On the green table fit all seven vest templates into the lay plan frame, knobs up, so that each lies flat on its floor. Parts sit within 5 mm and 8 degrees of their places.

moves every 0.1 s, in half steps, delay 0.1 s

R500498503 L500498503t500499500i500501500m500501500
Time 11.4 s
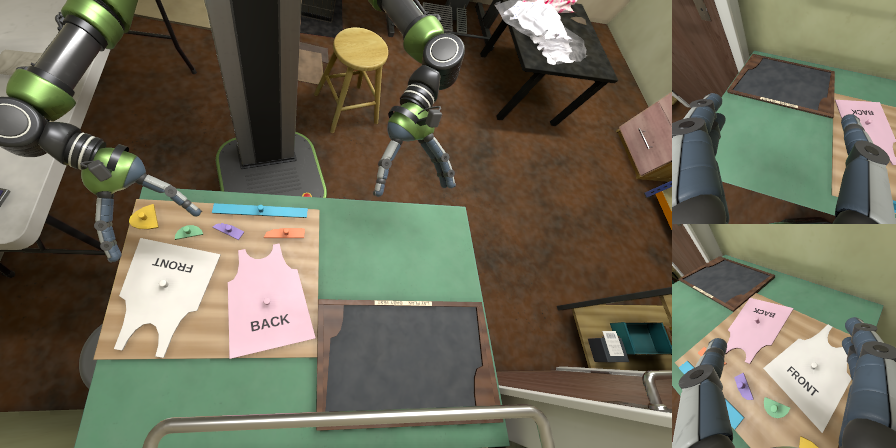C566 R437640300552551431421499439126t500425646i512574647m488574647e422586405 L557627325518551416402501480126t500575645i512426647m488426647e523585450

R500498500500502500500 L499498496t500491500i500509500m500509500
R499498496501506502500 L498498481503498497500t500488500i500512500m500512500
R500498490501514502500 L495500460506494495500t500489500i500511500m500511500
R499498483504522502500 L492498437508492491500t500489500i500511500m500511500
R498498476505530503500 L490498412511488488500t500489500i500511500m500511500
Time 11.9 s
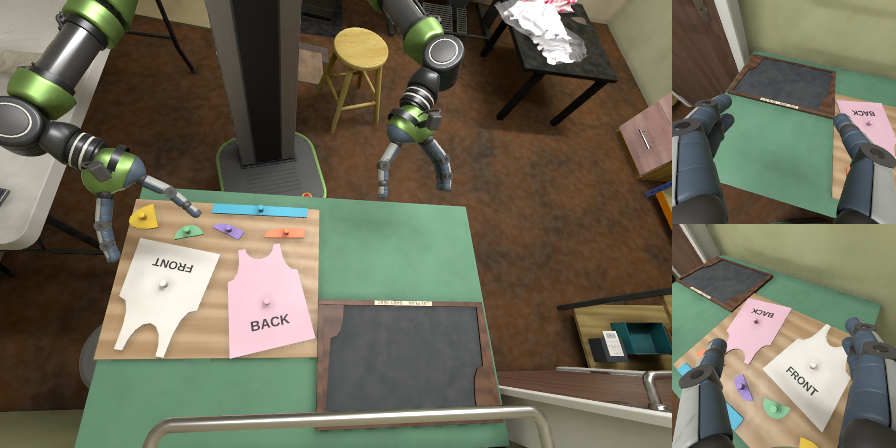C566 R437640298549551430418499442126t500425646i512574647m488574647e423586406 L556627321520553417402503479108t500563646i512438647m488438647e525585447

R499496467508536504500 L487498389514486486500t500489500i500511500m500511500
R498496463508542504500 L484498371517484483500t500489500i500511500m500511500
R497496461510546502500 L482496359520482483500t500489500i500511500m500511500
R497496461510544502500 L481494355520482483500t500489500i500511500m500511500
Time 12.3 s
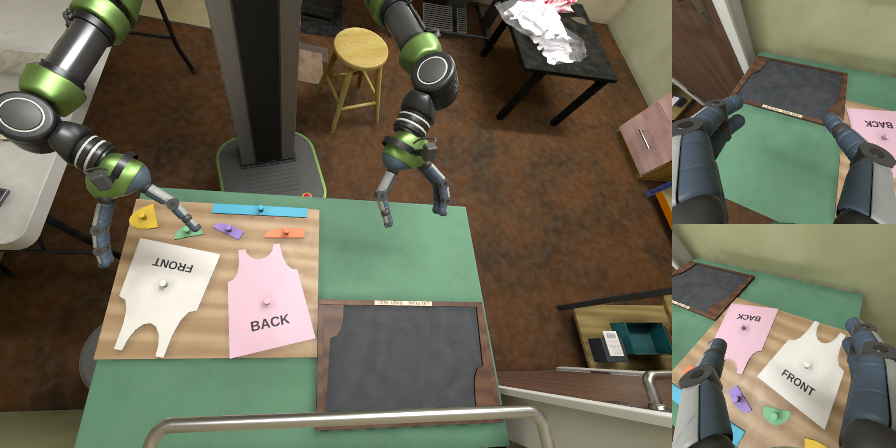C566 R436639292531556423407499462126t500425646i512574647m488574647e424586409 L554627301532558425405514471078t500548646i512453647m488453647e531585432

R496494464508542501500 L482494352520482483500t500489500i500512500m500512500
R497494468507536502500 L480496353520482483500t500489500i500512500m500512500
R497496474506530501500 L481500355521482485500t500488500i500512500m500512500
R498498481506524501500 L482506365520482486500t500495499i500504499m500504499
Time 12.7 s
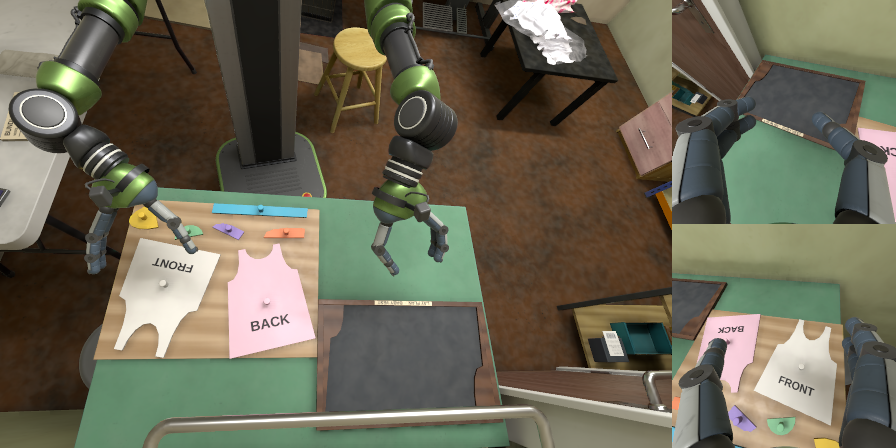C566 R435639287516560421402500480126t500425646i512574647m488574647e424586410 L552627281543562434410525465055t500537646i512465647m488465647e533580406

R499498486503518500500 L485514378518484488500t500484496i500512497m500512497
R500496490503512500500 L487522399515488490500t500496499i500503499m500503499
L489530421514490491500t500487497i500511498m500511498
L491532448t500504502i500498502m500498502
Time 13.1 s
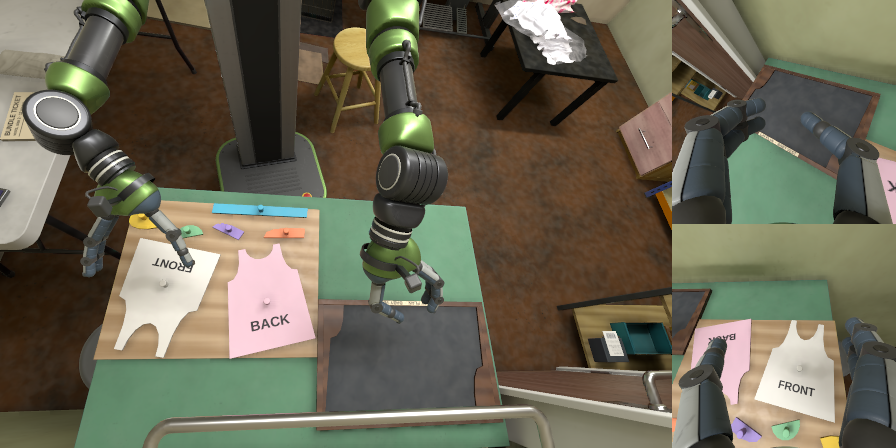C566 R435639284508562422400500490126t500425646i512574647m488574647e424586410 L550631260553564445415535460034t500525644i512474645m488474645e532568382

L494532471506496498500
R501498504 L498524488t500507502
L499514498
Li500499500m500499500
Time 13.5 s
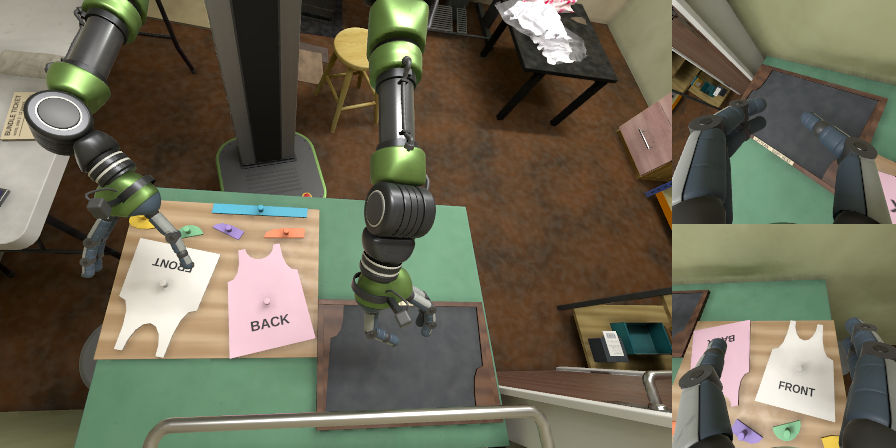C566 R435639284507562422400500490126t500425646i512574647m488574647e424586410 L549635256555565447417537459040t500529645i512472647m488472647e531560373

L501500504500500500500
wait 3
L500498503
hold
R501498504
hold
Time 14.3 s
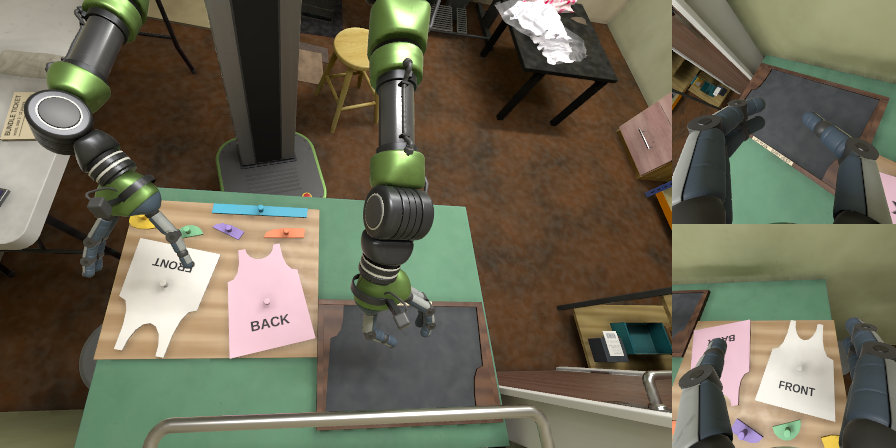C566 R435639284508562422400500490126t500425646i512574647m488574647e424586410 L549636256555565447417537459041t500530645i512471647m488471647e531560373

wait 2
R500498503
R500496503
Le502504499
hold
Re500514500 L501496504e501520504
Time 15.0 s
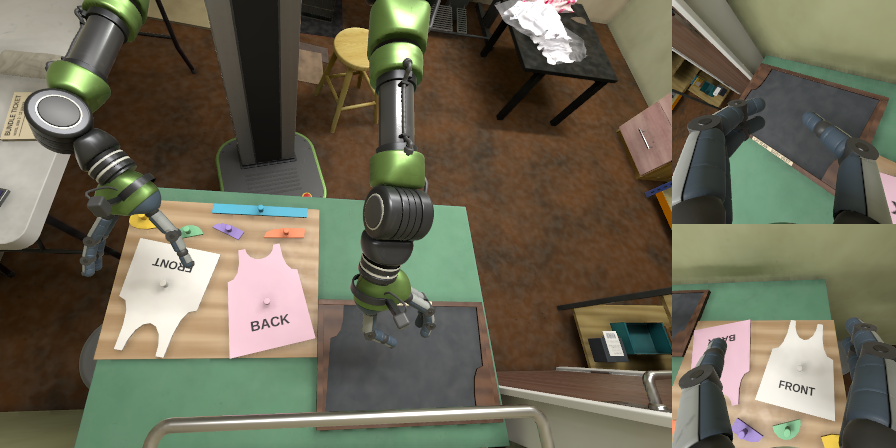C566 R435639284508562422400500490126t500425646i512574647m488574647e424586411 L549636256555565447417537459041t500530645i512471647m488471647e531560373

Re500520500 Le501526507
Re500526503 Le500534510
Re500530503 Le499538508
Re500532503 Le499540508
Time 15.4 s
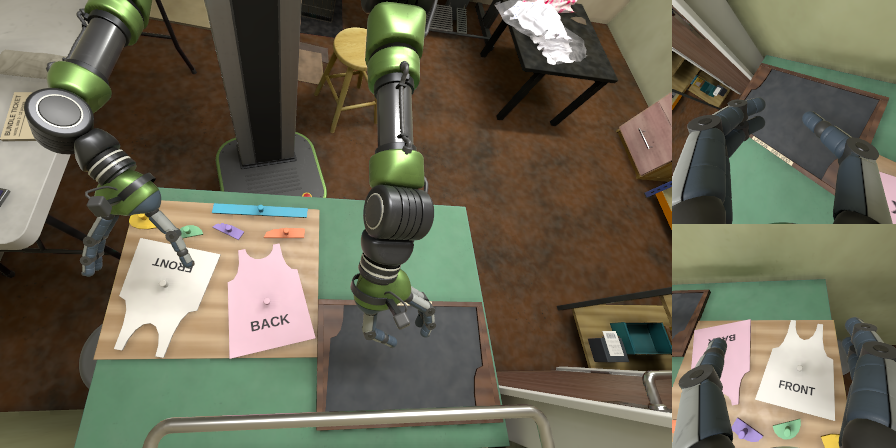C566 R435639285508562422400500490126t500425646i512574647m488574647e424589411 L549636256555565447417537459041t500530645i512471647m488471647e531565375

Re500536503 Le499544508
Re500540503 Le499548508
Re500544503 Le499552508
Re501548502 Le499554508
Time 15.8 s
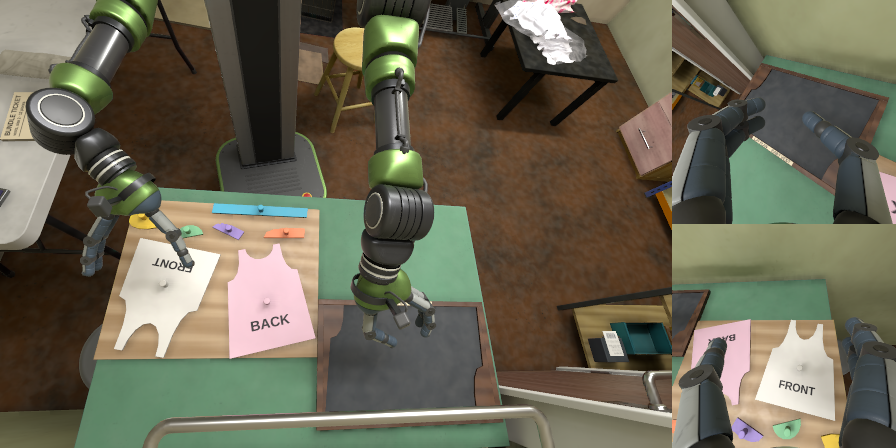C566 R435639284508562422400500490126t500425646i512574647m488574647e424595412 L549636256555565447417537459041t500530645i512471647m488471647e531573377

Re500550500 Le499556506
R501496502e500554500 Le499556506
Re499556498 Le500558503
Re500558497 L501496502e500558503
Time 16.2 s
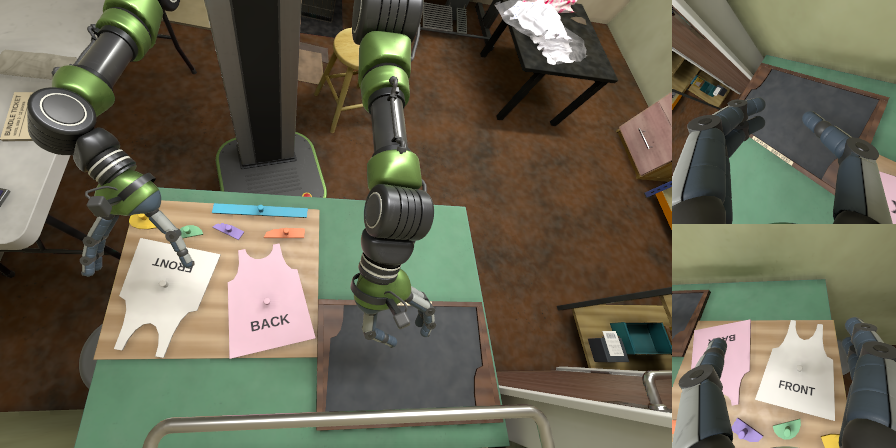C566 R435639284508562422400500490126t500425646i512574647m488574647e424603412 L549636256555565447417537460041t500530645i512471647m488471647e531582379

Re499558496 Le500558500
Re499558496 Le499556498
Re499558493 Le500556497
Re498558491 Le499554496
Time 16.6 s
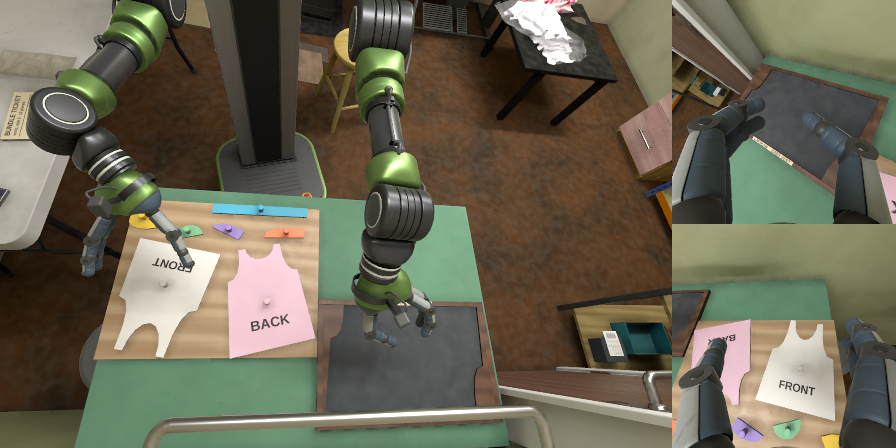C566 R435639284507562422400500490126t500425646i512574647m488574647e424612412 L549635256555565447417537459041t500530645i512471647m488471647e531592379

Re500558490 Le501554494
Re498558488 Le499552493
Re498558488 L500498503e501552492
Re499558486 Le501550492
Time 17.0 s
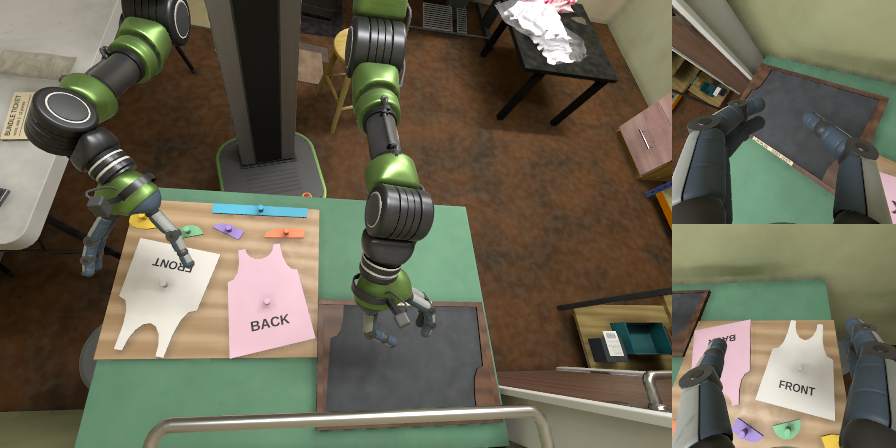C566 R435638284507562422400500490126t500425646i512574647m488574647e424621411 L549635256555565447417537459041t500530645i512471647m488471647e531600379

Re497558484 Le500550490
Re499558483 Le501548489
Re498558481 Le500548487
Re498558478 Le500546487
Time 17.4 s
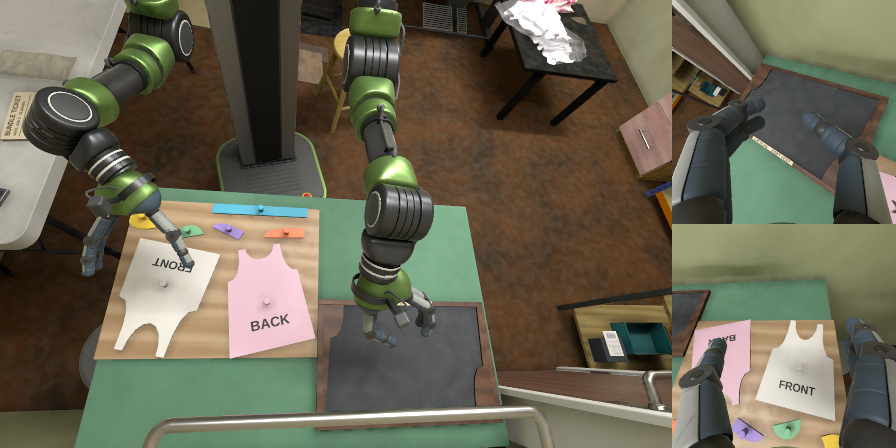C566 R435639284508562422400500490126t500425646i512574647m488574647e423630408 L549635256555565447417537459041t500530645i512471647m488471647e531608378

Re497558477 Le501546486
Re497558477 Le500546484
Re497558474 Le500544484
Re496556473 Le500544484
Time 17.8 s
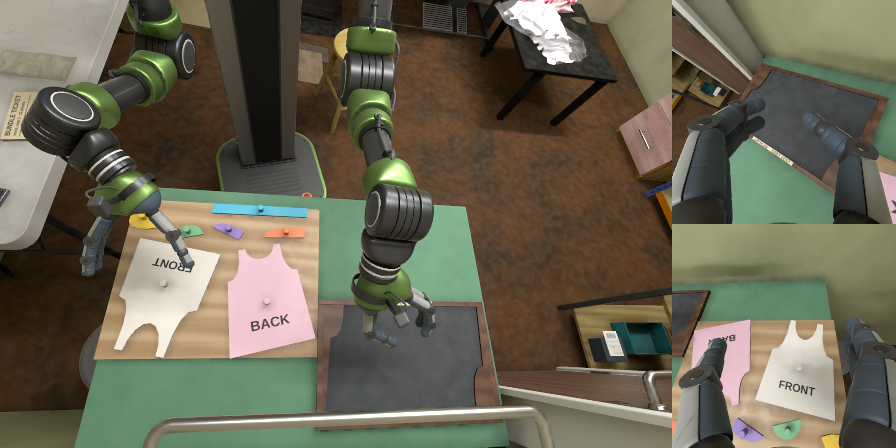C566 R435639284508562422400500490126t500425646i512574647m488574647e423639405 L549635256555565447417537459041t500530645i512471647m488471647e531616376

R500500503e497556471 Le502542483
Re496554470 Le500540482
Re497550471 L500500503e500536484
Re497542474 Le500530484
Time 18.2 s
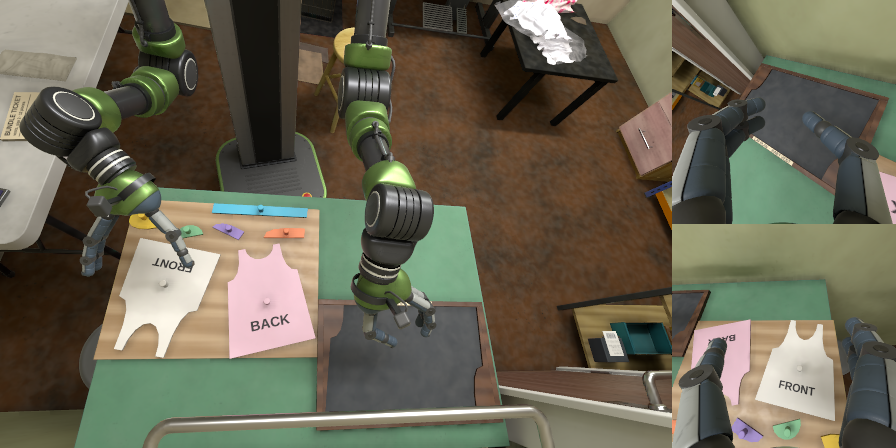C566 R435639284508562422400500490126t500425646i512574647m488574647e422647401 L549635256555565447417537459041t500530645i512471647m488471647e531623374

Re497536477 Le500526487
Re498530478 L501500502e501522489
Re498526481 Le501518489
hold
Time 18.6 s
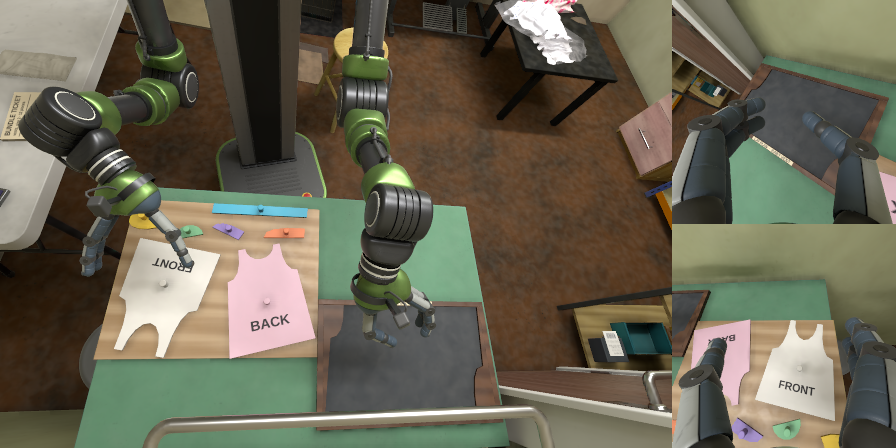C566 R435639284508562422400500490126t500425646i512574647m488574647e422653397 L549636256555565447417537459041t500530645i512471647m488471647e531627372

Re500518487 Le501512492
R501500502 L501500504
hold
hold
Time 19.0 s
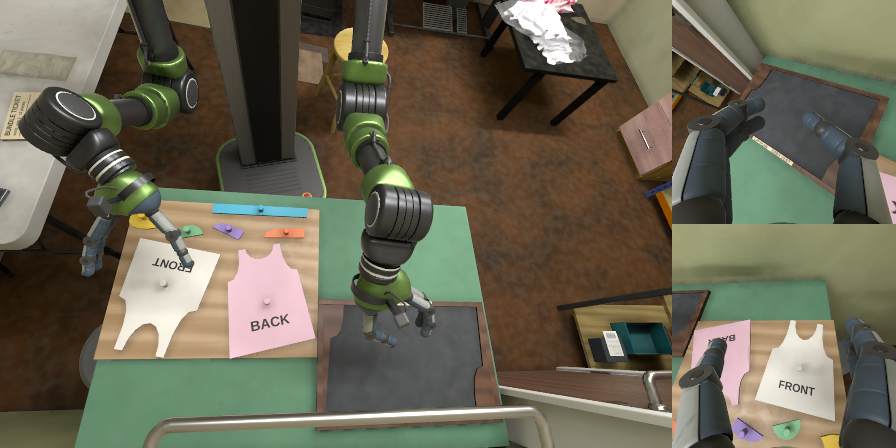C566 R435639284508562422400500490126t500425646i512574647m488574647e422655396 L549636256555565447417537459041t500530645i512471647m488471647e531628372

hold
hold
B500502497
B498505490
B497510480
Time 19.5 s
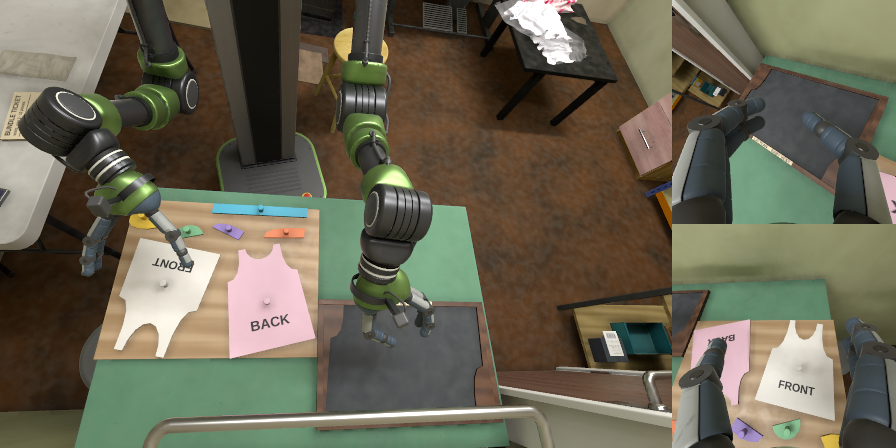C566 R434639285507562422400500492126t500425646i512574647m488574647e422655397 L548636256554565447416538460041t500530645i512471647m488471647e531628371

B496515471
R502496506 B495520462
B493524453
B492529445
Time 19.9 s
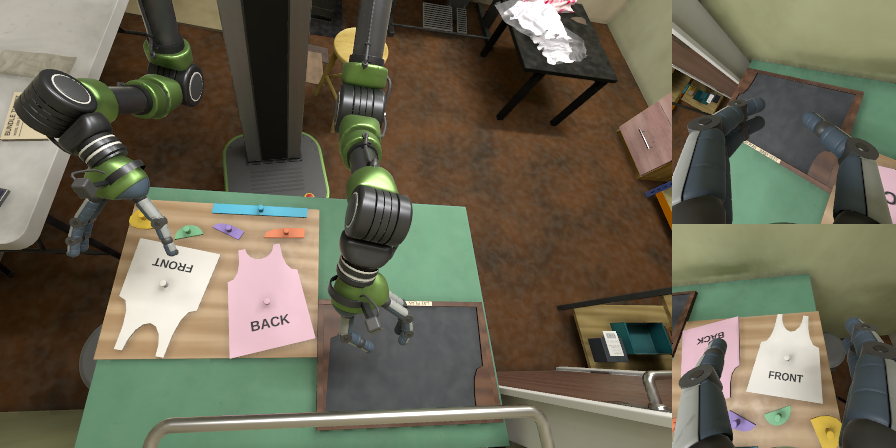C566 R424639294498562421400500502126t500425646i512574647m488574647e425655406 L535636253548565441412537470041t500530645i512471647m488471647e530629370

B492532438
B492535432
B491538427
B490541423
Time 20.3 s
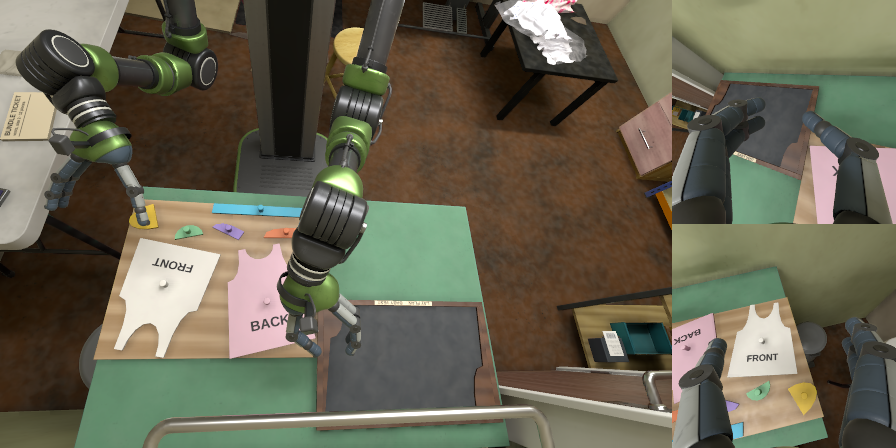C566 R410639313483562423402500522126t500425646i512574647m488574647e432655423 L510636251536565433408538487041t500530645i512471647m488471647e529628366

B490542419
B490543417
L501498502 B490544416
B490544416
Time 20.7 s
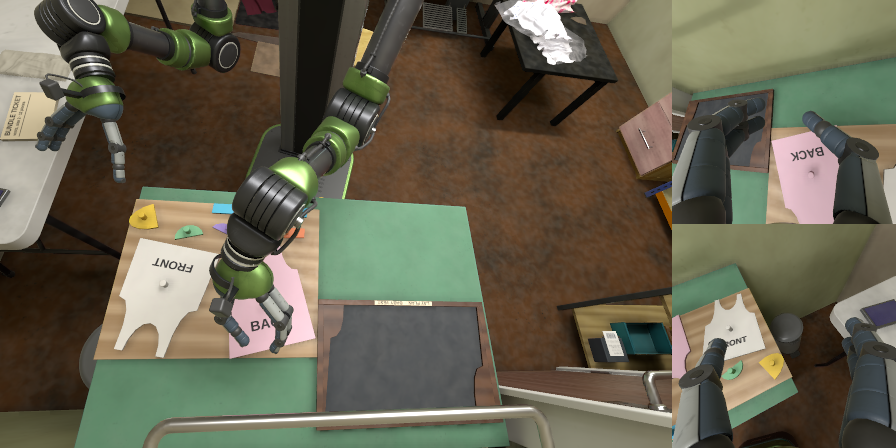C566 R396639343463562430412500547126t500425646i512574647m488574647e445655441 L476636257517565426408538512041t500530645i512471647m488471647e525628363

B490544416
B490542419
B491541422
B491538427
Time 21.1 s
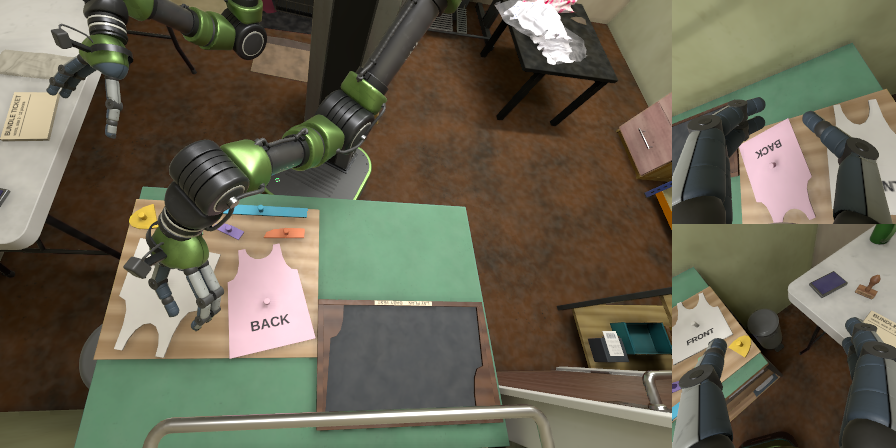C566 R392639368449562440423500564126t500425646i512574647m488574647e462655455 L452636267501565424413537531041t500530645i512471647m488471647e521628360

B492535432
B492532439
B493528445
B493524453
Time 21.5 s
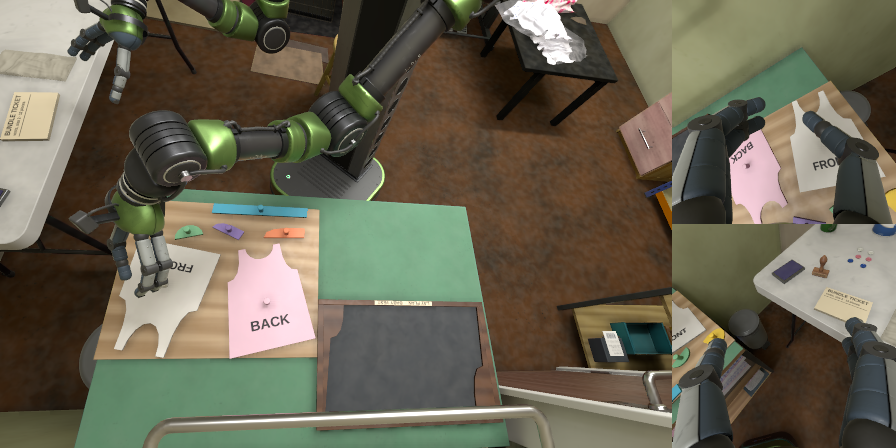C566 R392639390439562450436500577126t500425646i512574647m488574647e477655463 L432636280487565425420537547041t500530645i512471647m488471647e518628359

B495519462
B496515471
B497510480
B498506490
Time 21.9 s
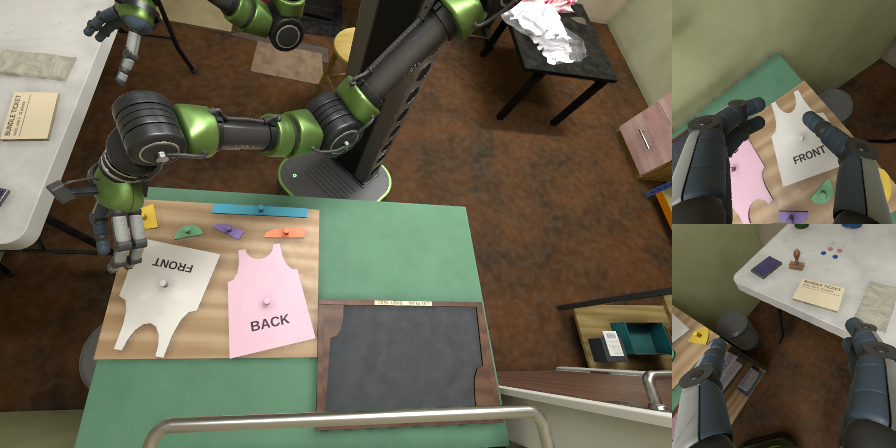C566 R394639402435562456444500583126t500425646i512574647m488574647e485655466 L423636288480565427425537554041t500530645i512471647m488471647e516628359

hold
hold
hold
hold
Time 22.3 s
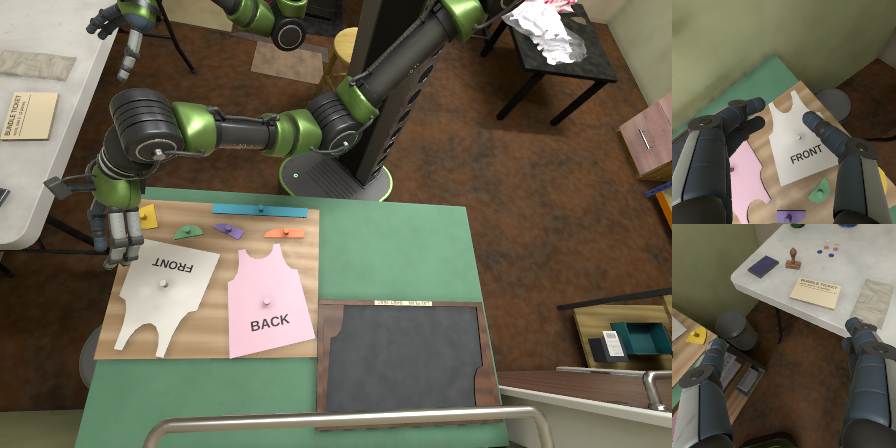C566 R394639402435562456444500583126t500425646i512574647m488574647e486655466 L423636288480565427425537554041t500530645i512471647m488471647e516628358

hold
L503500500t500499500i500502500m500502500
L504518499t500498499i500503499m500503499
L506538498t500493498i500506498m500506498
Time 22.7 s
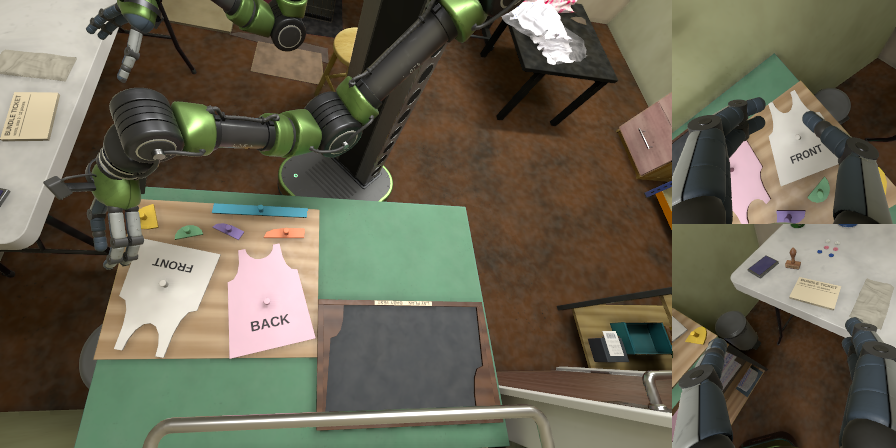C566 R394639402435562456444500583126t500425646i512574647m488574647e486655466 L423636288480565427425537554039t500529645i512473647m488473647e516629358

L510566497t500497499i500503499m500503499
L513588494t500494499i500505499m500505499
L518608493t500503501i500498501m500498501
L518620490
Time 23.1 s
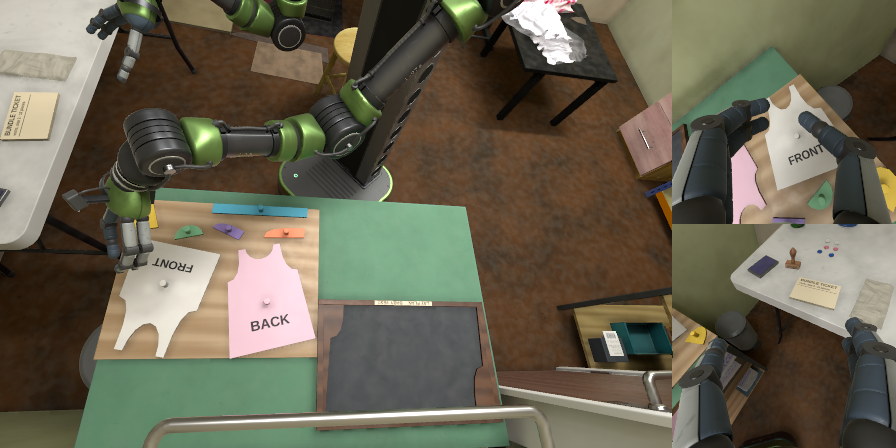C566 R394639402435562456444500583126t500425646i512574647m488574647e486655466 L425648287480565427425537554030t500524644i512477646m488477646e520632360

L518622493
L516616492
L515600493
L513586494
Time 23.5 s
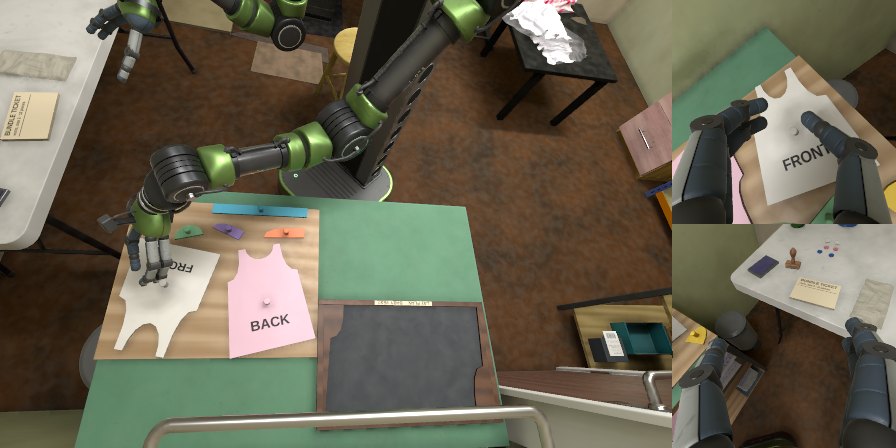C566 R394639402435562456444500583126t500425646i512574647m488574647e486655466 L427667286480565427425538554036t500528645i512474646m488474646e525636361

L510568497
L509552498
L507534499
hold
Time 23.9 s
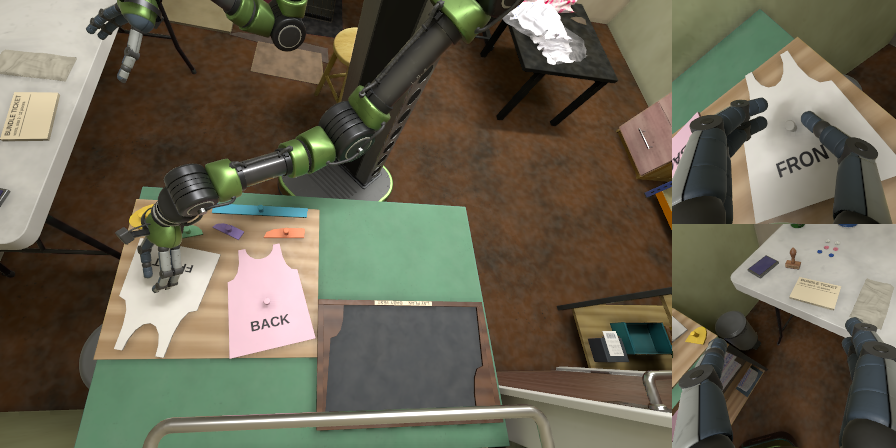C566 R394639402435562456444500583126t500425646i512574647m488574647e486655466 L428676285480565427425538554036t500528645i512474646m488474646e526637362

hold
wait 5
L501496502
hold
hold
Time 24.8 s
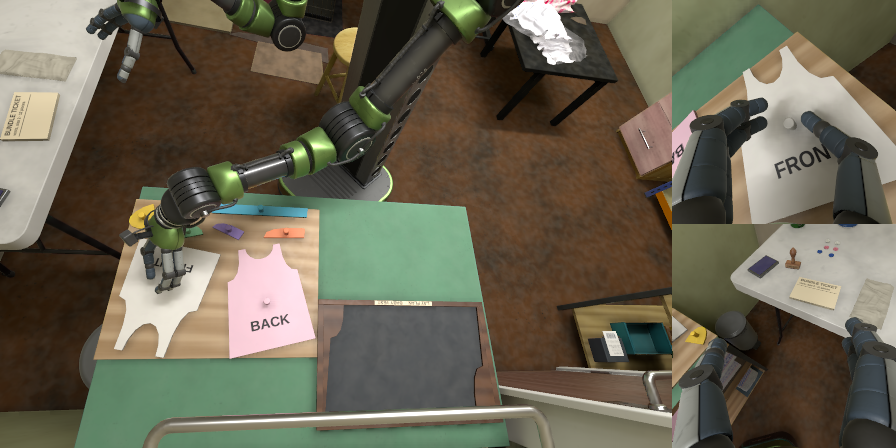C566 R394639402435562456444500583126t500425646i512574647m488574647e486655466 L428677285480565427425537554036t500528645i512474646m488474646e526637362

L501508502t500496500i500505500m500505500
L501518502
L501528502
L501530502t500496500i500505500m500505500
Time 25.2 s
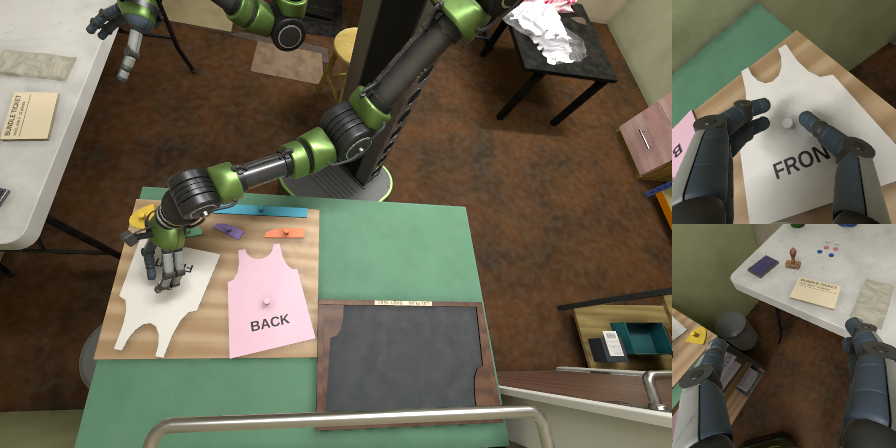C566 R394639402435562456444500583126t500425646i512574647m488574647e486655466 L428680285480565427425537554028t500524645i512479646m488479646e526637362

L501526502t500496500i500505500m500505500
L501520502i500505500m500505500
L503512500t500496500i500505500m500505500
Lt500496500i500505500m500505500
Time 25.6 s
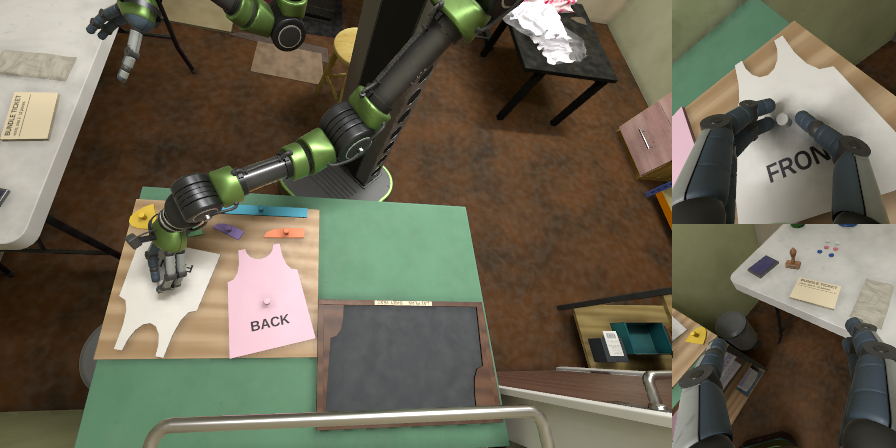C566 R394639402435562456444500583126t500425646i512574647m488574647e486655466 L428683285480565427425537554019t500520645i512483647m488483647e526637362

L503504500i500505500m500505500
Lt500496501i500505500m500505500
Lt500497501i500505500m500501500
Lt500496501i500505500
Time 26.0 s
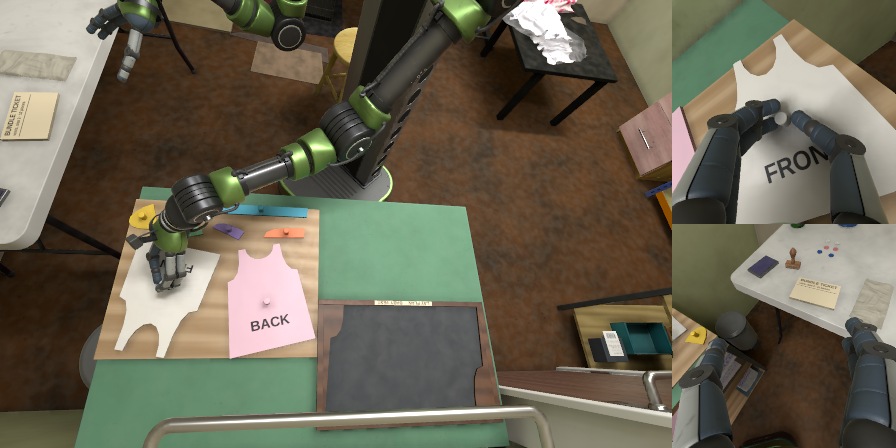C566 R394639402435562456444500583126t500425646i512574647m488574647e486655466 L428683285480565427425537554010t500515645i512489647m488487647e526637362

Lt500495500i500505500
Lt500495500i500505500
Lt500497499i500502499m500503499
Lt500494497i500505497m500506498
Li500506497m500507498
Lt500492496i500508497m500509497
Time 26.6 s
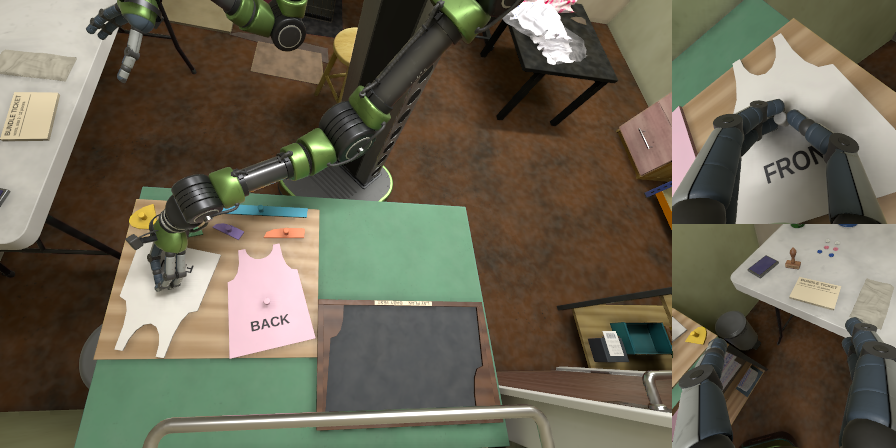C566 R394639402435562456444500583126t500425646i512574647m488574647e486655466 L428684285480565427425537554003t500511645i512493646m488488647e526637362

L501494502t500491496
L501480502m500509497
L503458500t500490496
L510430500t500489495i500507497m500510496
L523412497
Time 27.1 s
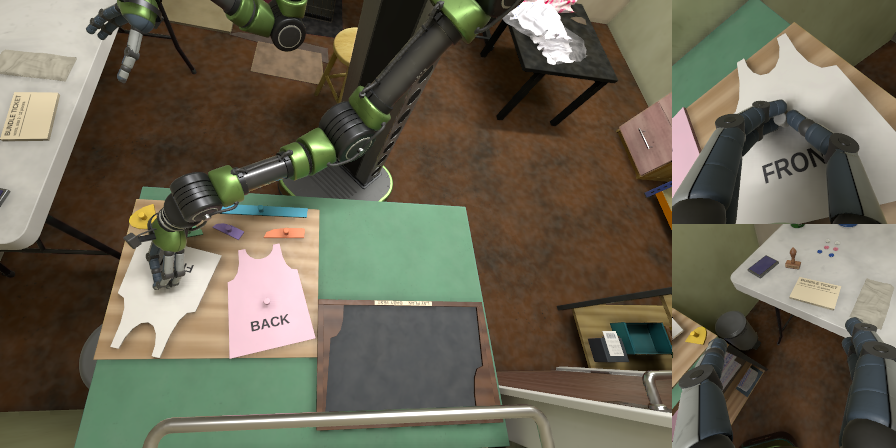C566 R394639402435562456444500583126t500425646i512574647m488574647e486655466 L428679285480565427425537554002t500510645i512494646m488488647e527637362

L558416489t500488495i500508497m500512496
L594430482499498498500t500488495m500513495
L625452475499496498500t500487494i500508496
L640470472499494498500t500486494i500508496m500515494
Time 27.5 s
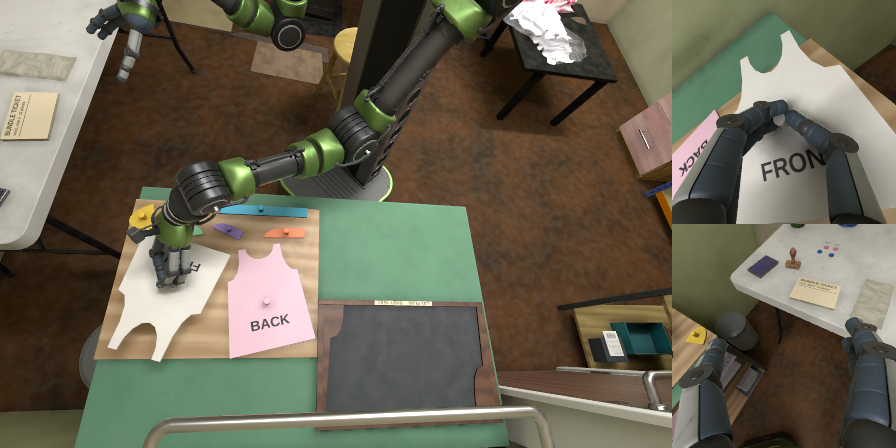C566 R394639402435562456444500583126t500425646i512574647m488574647e486655466 L439668283480565427425538554001t500510644i512496646m488488647e533642363

L649484470497494500500i500509496
L650492472497494500500t500485493m500516493
L650496472
L649496470499494498500
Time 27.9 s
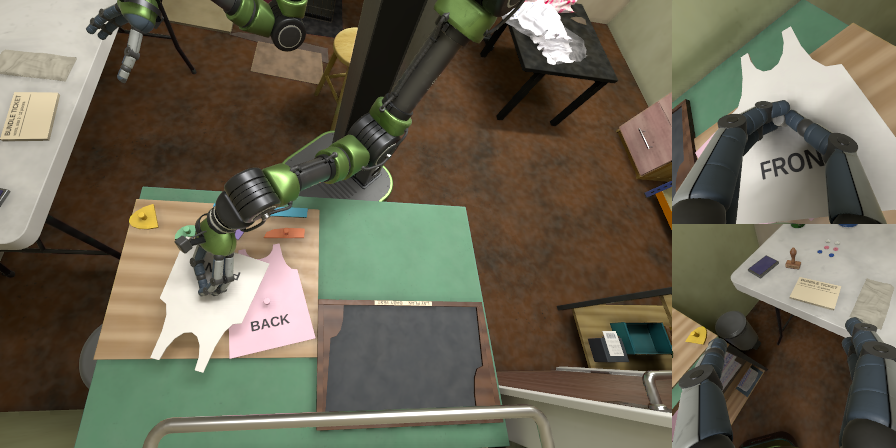C566 R394639402435562456444500583126t500425646i512574647m488574647e486655466 L462666278482564426423538551000t500509644i512498645m488487647e547648367

L649498470i500505497m500517492
L649498470499494498500
L650500472497494497500
L650498472
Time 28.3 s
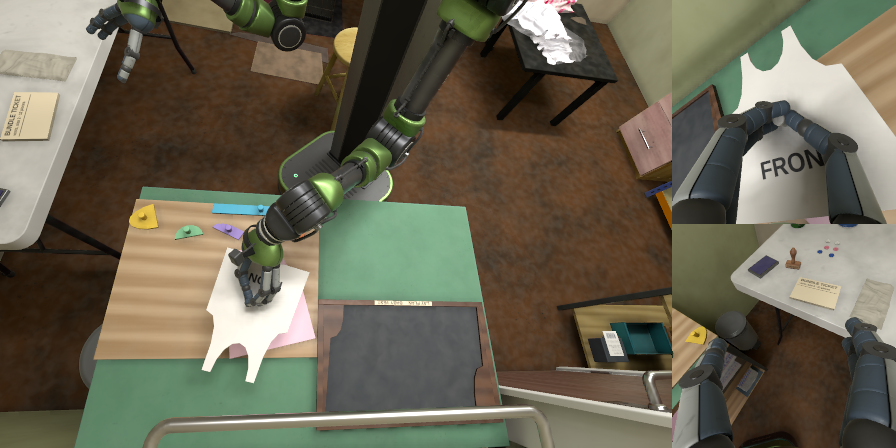C566 R394639402435562456444500583126t500425646i512574647m488574647e486655466 L485666273484564425422539549000t500509644i512498644m488487647e558652371

L649498473499494498500
L648498472499494498500
L648498472499494498500t500487494i500504499m500518492
L648498472
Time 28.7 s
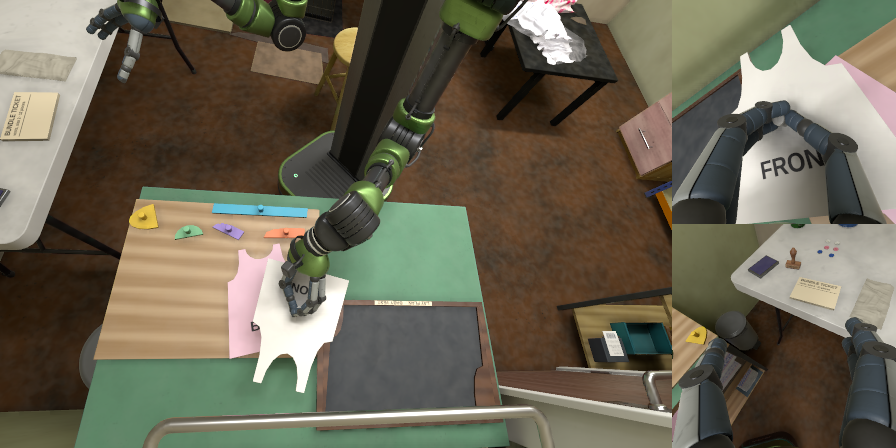C566 R394639402435562456444500583126t500425646i512574647m488574647e486655466 L511666268487564424421540547000t500509644i512497645m488487647e566654375

L650498472499494498500
L650498472
L649498473497494497500
L648498472
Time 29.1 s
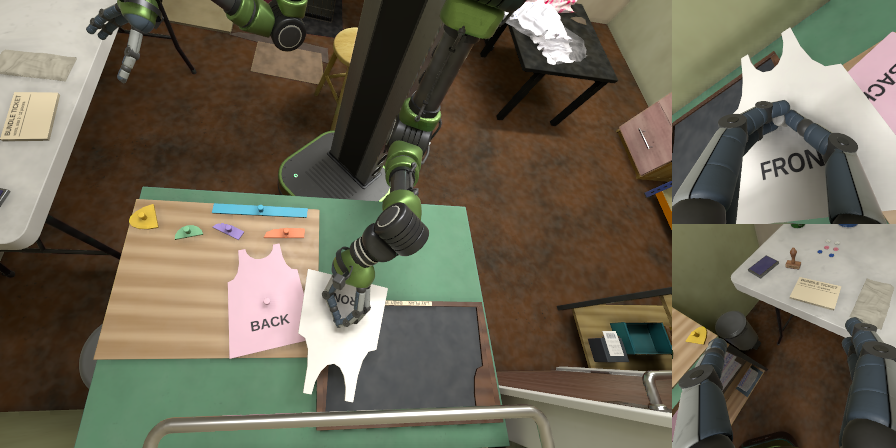C566 R394639402435562456444500583126t500425646i512574647m488574647e486655466 L532666264489563424420540545000t500509644i512498645m488487647e570654377

L648498472497494497500
L648498472499494498500
L649498473499494498500m500519491
L649498473499494498500
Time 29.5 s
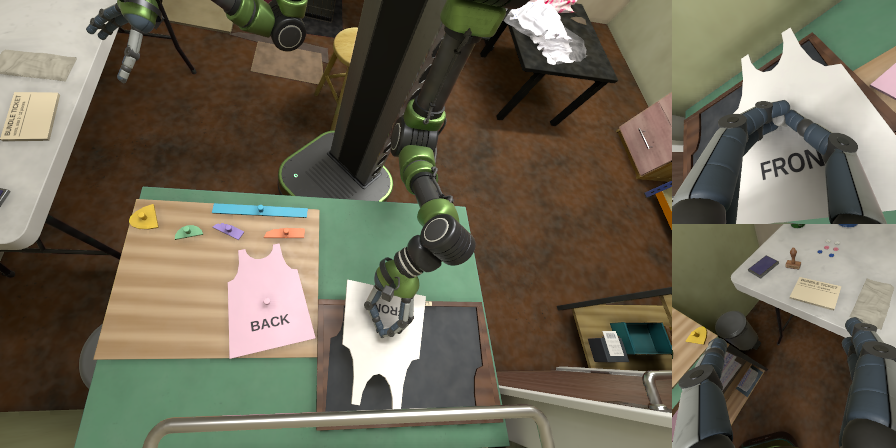C566 R394639402435562456444500583126t500425646i512574647m488574647e486655466 L555666259491563423420541543000t500509644i512498645m488488647e574654375

L649500473499494498500
L646502473
L637508475499494498500
L626514477
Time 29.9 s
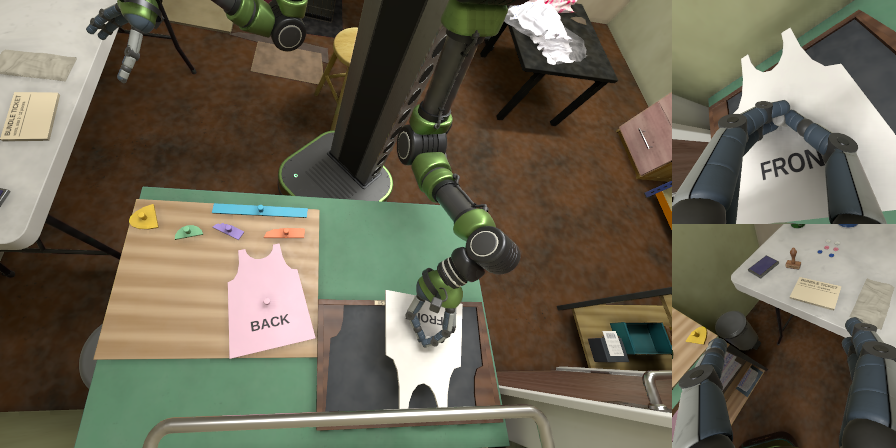C566 R394639402435562456444500583126t500425646i512574647m488574647e486655466 L577667254493562422419542541000t500509644i512498645m488488647e578653370

L604526482499496498500
L582534487
L553540492499498498500
L529538497
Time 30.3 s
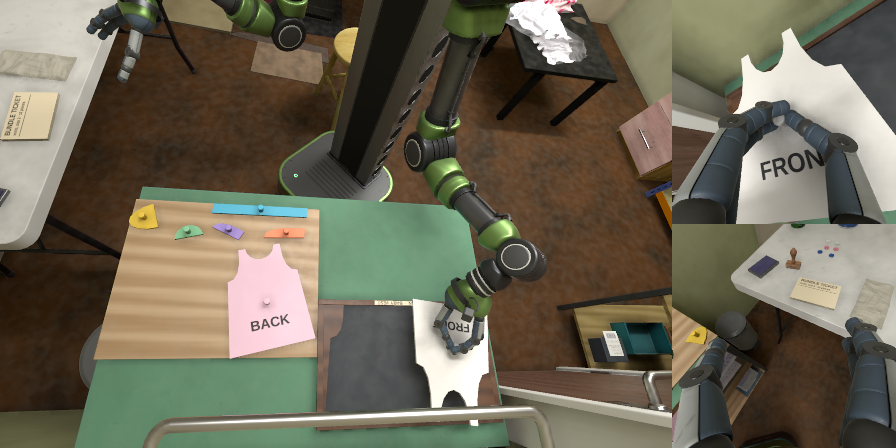C566 R394639402435562456444500583126t500425646i512574647m488574647e486655466 L592672251495562422418542539000t500509644i512498645m488488647e582652367

L513532500
L504524502i500503499m500520490
L503514503
L500508503
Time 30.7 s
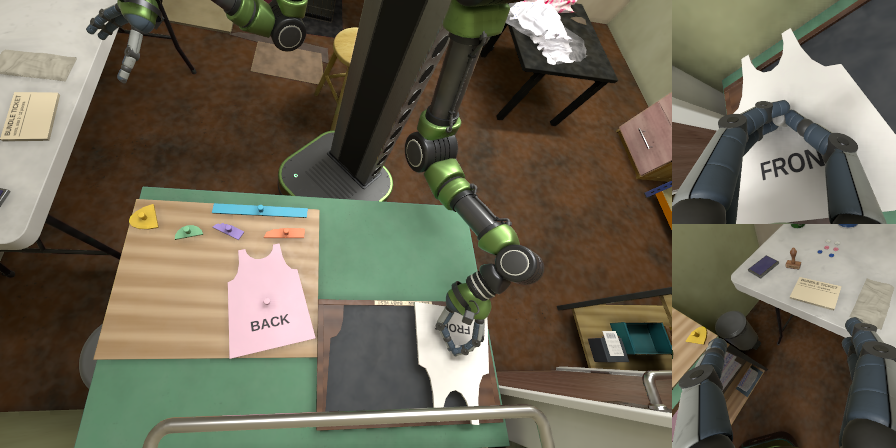C566 R394639402435562456444500583126t500425646i512574647m488574647e486655466 L593676251495562422418543539000t500509644i512497645m488488647e582652367

L500504503
hold
hold
hold
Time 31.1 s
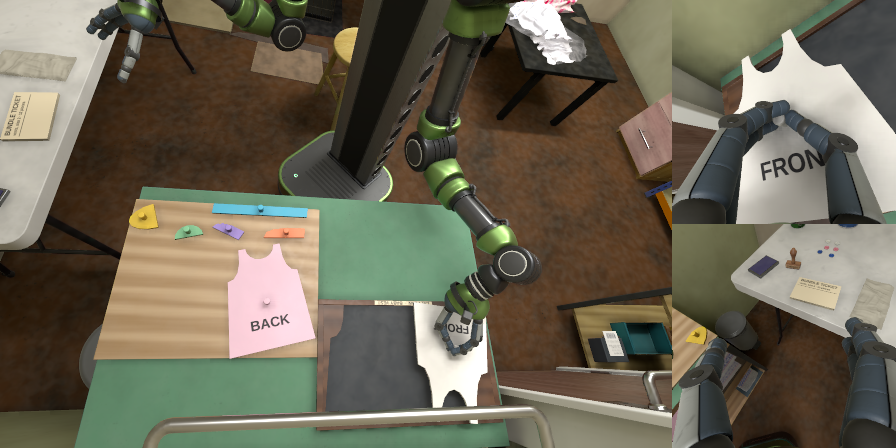C566 R394639402435562456444500583126t500425646i512574647m488574647e486655466 L593677251495562422418543539000t500509644i512497645m488488647e582652368

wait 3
L500496503
hold
hold
L497504503499492498500
L496510501497486497500
L494514502495482497500
L494516502493482495500i500502499m500521489
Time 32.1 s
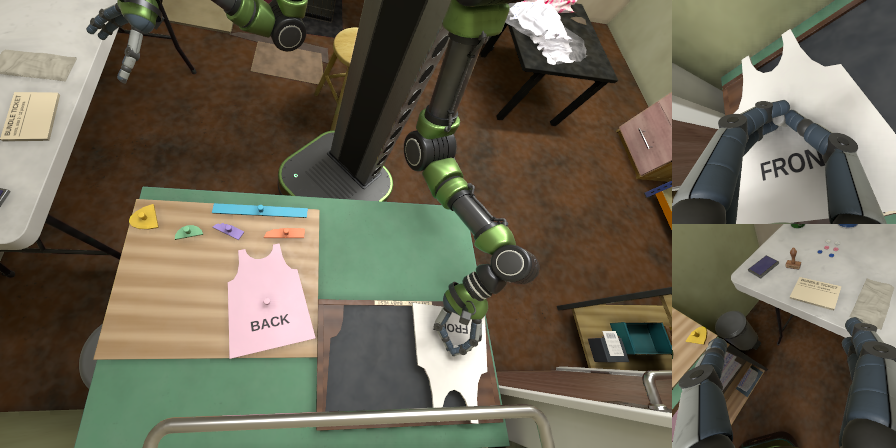C566 R394639402435562456444500583126t500425646i512574647m488574647e486655466 L593679251500561421417544534000t500509644i512497645m488488647e581653369

L497514503495486497500
L497514503
L498512504499496498500
L501510507
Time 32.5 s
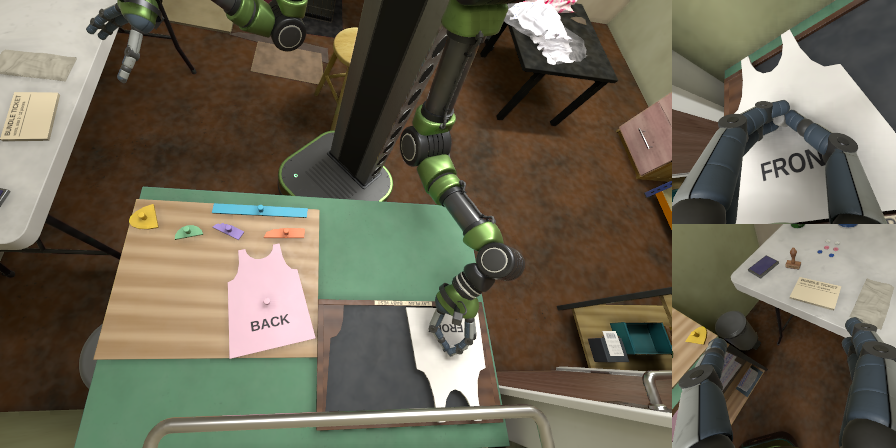C566 R394639402435562456444500583126t500425646i512574647m488574647e486655466 L592681251506560420416546528000t500509644i512497645m488488647e580653372

L500506510
L500504513
L500504510503500500500
L499504506506500501500
